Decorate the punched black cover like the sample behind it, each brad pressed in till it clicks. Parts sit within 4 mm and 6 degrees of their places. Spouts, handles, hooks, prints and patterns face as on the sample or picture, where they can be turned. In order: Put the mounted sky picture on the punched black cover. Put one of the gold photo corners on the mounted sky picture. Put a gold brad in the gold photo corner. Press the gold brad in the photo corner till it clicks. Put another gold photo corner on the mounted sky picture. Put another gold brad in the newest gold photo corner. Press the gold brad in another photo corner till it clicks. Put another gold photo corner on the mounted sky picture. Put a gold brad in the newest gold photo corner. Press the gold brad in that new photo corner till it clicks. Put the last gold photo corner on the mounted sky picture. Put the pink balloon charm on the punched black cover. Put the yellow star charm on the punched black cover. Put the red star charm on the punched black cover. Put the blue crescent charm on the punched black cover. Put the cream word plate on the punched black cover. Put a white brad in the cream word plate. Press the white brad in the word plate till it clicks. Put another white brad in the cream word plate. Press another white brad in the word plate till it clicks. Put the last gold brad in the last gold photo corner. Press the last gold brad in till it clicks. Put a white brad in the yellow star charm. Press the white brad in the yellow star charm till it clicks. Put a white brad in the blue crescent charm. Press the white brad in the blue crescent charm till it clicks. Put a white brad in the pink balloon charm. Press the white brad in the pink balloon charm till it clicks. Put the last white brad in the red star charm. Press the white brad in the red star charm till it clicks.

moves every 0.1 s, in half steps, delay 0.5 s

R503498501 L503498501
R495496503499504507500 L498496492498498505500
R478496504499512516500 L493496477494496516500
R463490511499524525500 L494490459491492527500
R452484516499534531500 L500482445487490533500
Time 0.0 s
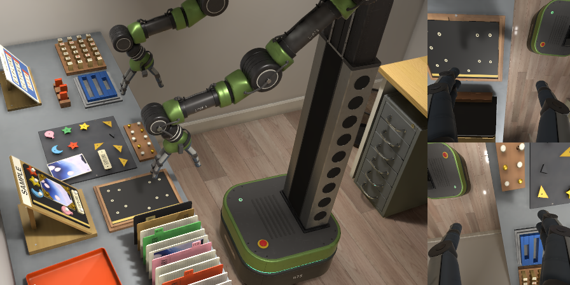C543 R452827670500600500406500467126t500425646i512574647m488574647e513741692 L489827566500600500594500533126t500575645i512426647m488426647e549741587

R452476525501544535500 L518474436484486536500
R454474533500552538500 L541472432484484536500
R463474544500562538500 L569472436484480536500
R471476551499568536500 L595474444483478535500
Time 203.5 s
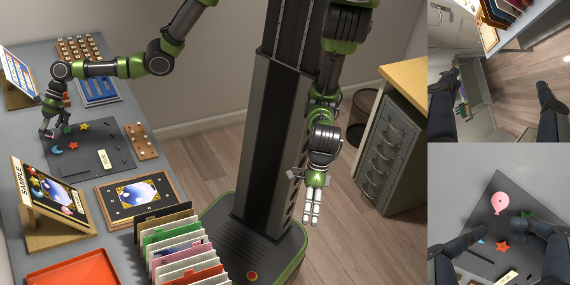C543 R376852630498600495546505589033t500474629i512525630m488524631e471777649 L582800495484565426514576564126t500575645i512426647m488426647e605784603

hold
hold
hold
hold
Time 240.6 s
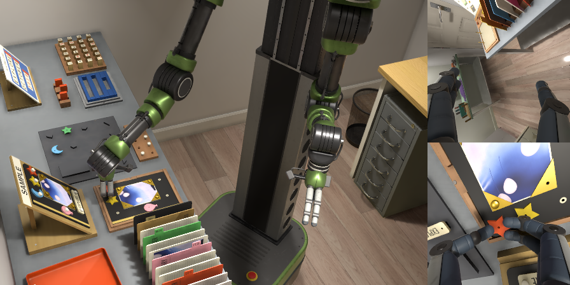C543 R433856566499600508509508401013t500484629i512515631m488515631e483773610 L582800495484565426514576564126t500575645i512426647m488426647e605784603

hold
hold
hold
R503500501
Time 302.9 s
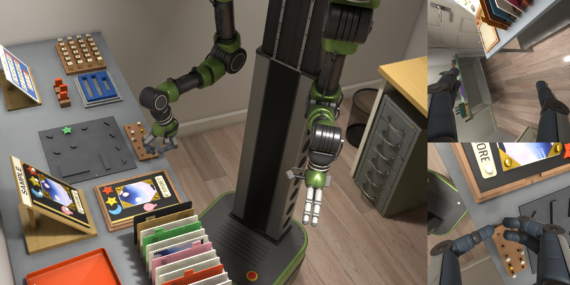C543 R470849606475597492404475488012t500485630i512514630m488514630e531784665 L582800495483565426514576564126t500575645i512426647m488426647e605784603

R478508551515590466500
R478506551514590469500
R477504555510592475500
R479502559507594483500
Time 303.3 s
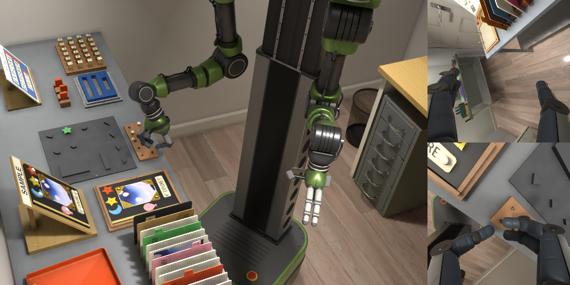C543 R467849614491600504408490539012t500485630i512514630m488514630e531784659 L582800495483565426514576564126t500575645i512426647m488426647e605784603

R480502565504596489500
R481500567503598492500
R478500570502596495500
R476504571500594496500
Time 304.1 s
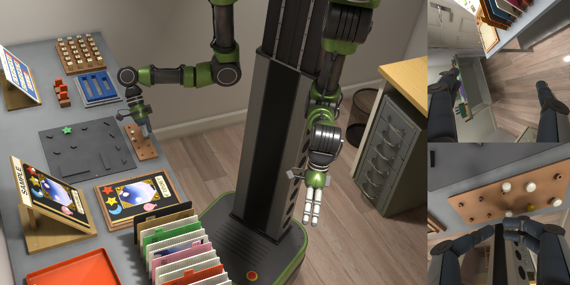C543 R461851631527596501487502599012t500485630i512514630m488514630e529785650 L582800495484565426514576564126t500575645i512426647m488426647e605784603

R501524506501510502500
hold
hold
R500500500
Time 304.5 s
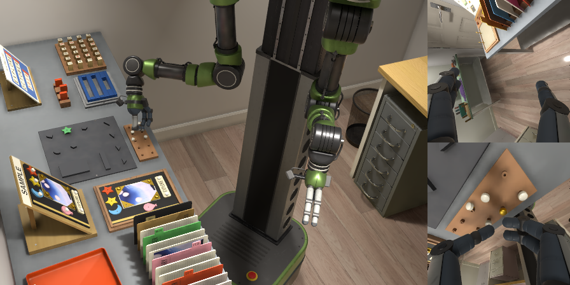C543 R457853641527595488535502594012t500485630i512514630m488514630e530785645 L582800495483565426514576564126t500575645i512426647m488426647e605784603

hold
hold
hold
hold
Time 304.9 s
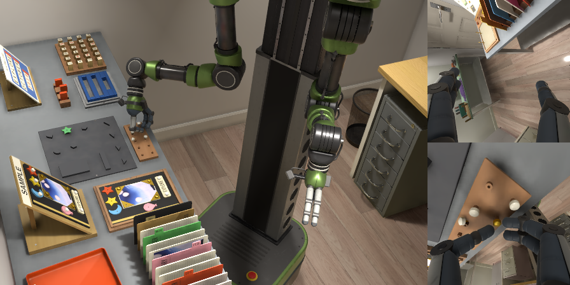C543 R457857643526595485545502589012t500485630i512514630m488514630e531785644 L582800495484565426514576564126t500575645i512426647m488426647e605784603

hold
R499500503t500505500i500495500m500495500
R496500502
Rt500505500i500495500m500495500
Rt500500499i500495500m500495500
Rt500499500i500500499m500495500
Rt500502499i500499499m500500499
Rt500505498i500498498m500500499
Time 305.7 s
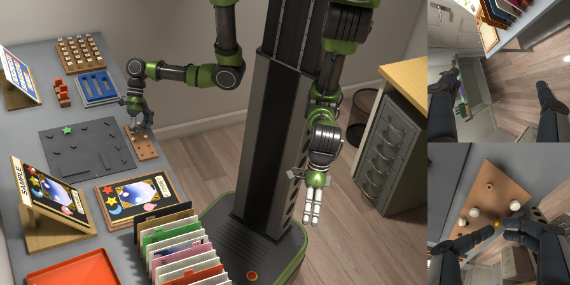C543 R456857643526595485545502589010t500486630i512513630m488513630e531785644 L582800495484565426514576564126t500575645i512426647m488426647e605784603

Rt500504498i500498499
R501498502t500502499m500501500
R503494501t500501500
hold
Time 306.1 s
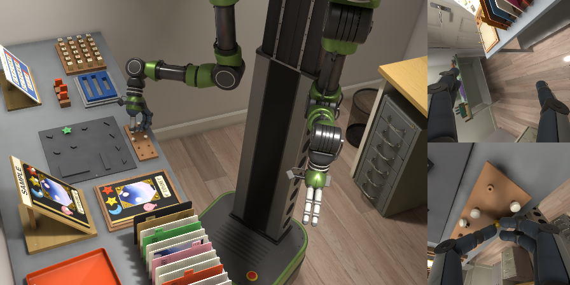C543 R456857643526595485545502589003t500488629i512510631m488507631e530785644 L582800495484565426514576564126t500575645i512426647m488426647e605784603

R501492502
hold
hold
hold
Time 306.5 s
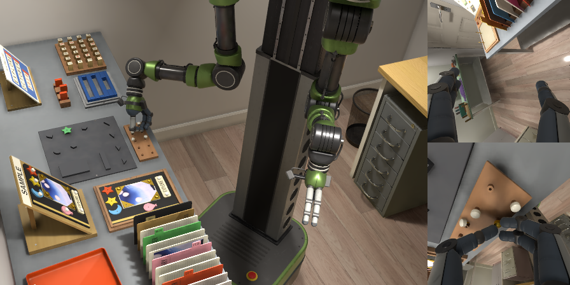C543 R456857643526595485545502589001t500490629i512511631m488507630e530785644 L582800495484565426514576564126t500575645i512426647m488426647e605784603

hold
R500494500
R500490500499500498500
R502484499
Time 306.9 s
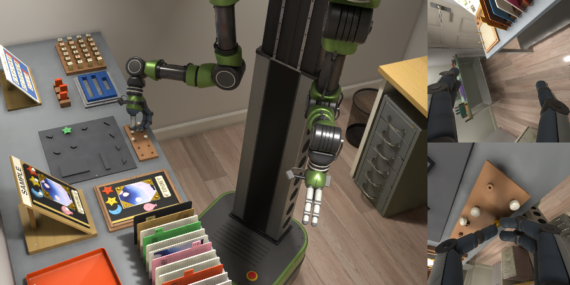C543 R456856643526595485545502589002t500490629i512510631m488508630e530785644 L582800495484565426514576564126t500575645i512426647m488426647e605784603

R502478499
R501472493
R499468480
R497474448500498500500
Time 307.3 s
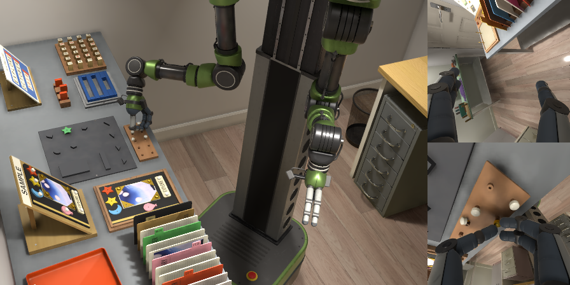C543 R456856643526595485545502589002t500490629i512510631m488508630e530785644 L582800495484565426514576564126t500575645i512426647m488426647e605784603

R495482416500496500500
R496492385
R495496367500494500500
R494498357498494501500
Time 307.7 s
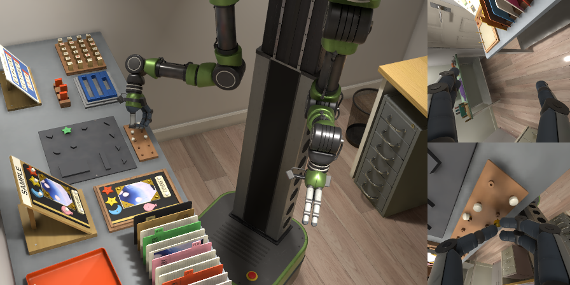C543 R456853643527595485545502589002t500490629i512510631m488508630e531785644 L582800495484565426514576564126t500575645i512426647m488426647e605784603

R494498352498494501500t500502499i500497498m500499500
R493500350498494501500
R493500350498494501500t500503499
R493500350498494501500t500503498i500496498
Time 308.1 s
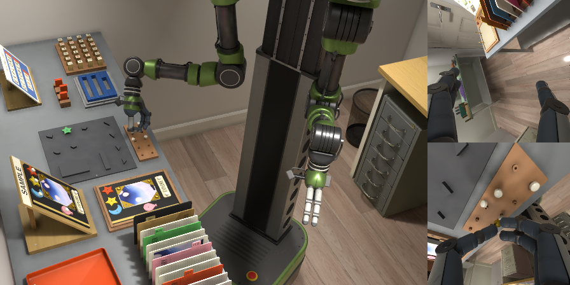C543 R455849632527595486544501590002t500490629i512510631m488508630e533785647 L582800495484565426514576564126t500575645i512426647m488426647e605784603

R492498349496494502500
R492498349498494501500m500499499
R492498349
R493498350498494501500
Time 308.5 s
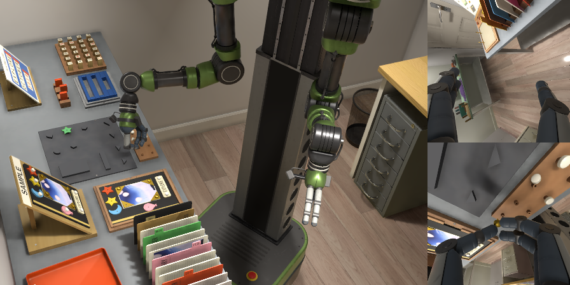C543 R454849609527595487540500592001t500490629i512510631m488507630e528785653 L582800495484565426514576564126t500575645i512426647m488426647e605784603

R495498354
R495502367498496501500
R495506387497496499500
R496516422
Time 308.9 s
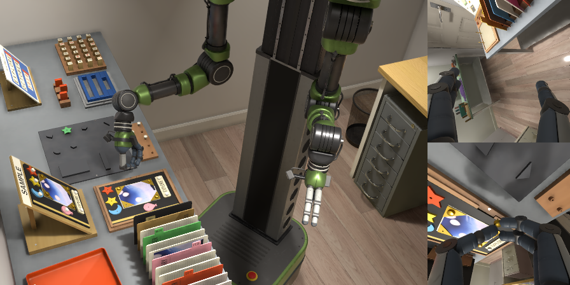C543 R453849584528595488537501593001t500490629i512510631m488507630e517787652 L582800495484565426514576564126t500575645i512426647m488426647e605784603

R499522456
R500520482498500501500
hold
hold
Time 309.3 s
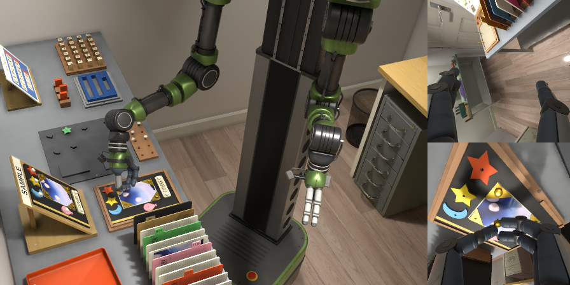C543 R451850561528595489534501594001t500490629i512510631m488506629e505786642 L582800495484565426514576564126t500575645i512426647m488426647e605784603

R501500502
hold
hold
hold
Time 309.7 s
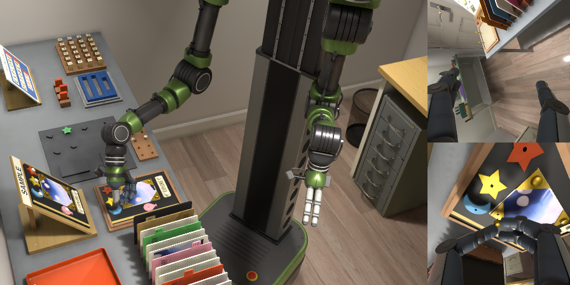C543 R451853550529595489533501594001t500490629i512510631m488506629e499785635 L582800495484565426514576564126t500575645i512426647m488426647e605784603

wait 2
R498500505
R496502506
hold
R499502503
R501504502
R503506501
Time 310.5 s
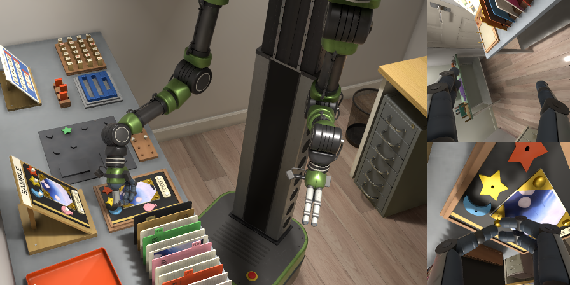C543 R451853550528595488533502594001t500490629i512510631m488506629e499785635 L582800495484565426514576564126t500575645i512426647m488426647e605784603

R502506499
hold
hold
hold
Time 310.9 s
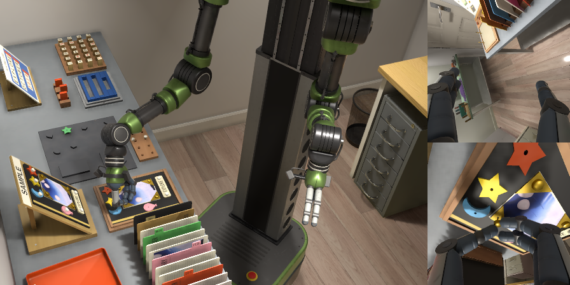C543 R450854551528595489533502594001t500490629i512510631m488506629e499785635 L582800495484565426514576564126t500575645i512426647m488426647e605784603

R500500500
R501504502
R501506502
R501506502
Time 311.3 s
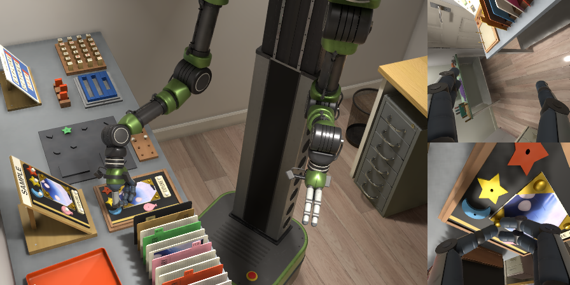C543 R450855551528595489533502594001t500490629i512510631m488506629e499784635 L582800495484565426514576564126t500575645i512426647m488426647e605784603

R501504502
hold
hold
hold
Rt500502499i500496498
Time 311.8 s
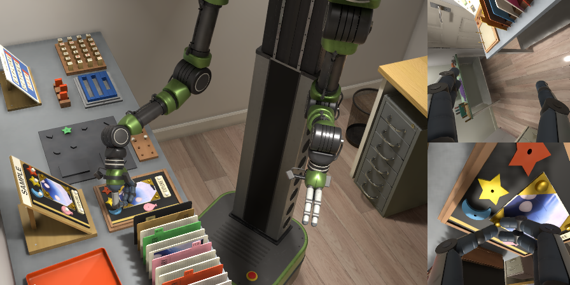C543 R450856551528595489533502594001t500490629i512510631m488506629e499784635 L582800495484565426514576564126t500575645i512426647m488426647e605784603

Rt500501500i500499499
Rt500499500i500501500m500501500
Rt500498500i500502500m500502500
Rt500496500i500504500m500504500
Rt500496500m500504500
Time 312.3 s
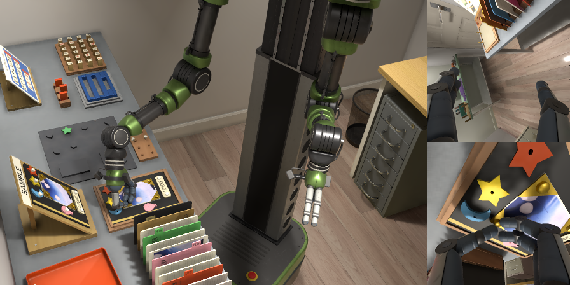C543 R450856551528595488533502594001t500490629i512510631m488506629e499784635 L582800495484565426514576564126t500575645i512426647m488426647e605784603

Ri500502500m500505501
Rm500504501
R500498500501500502500t500499500m500503501
R500494500504500509500m500502501
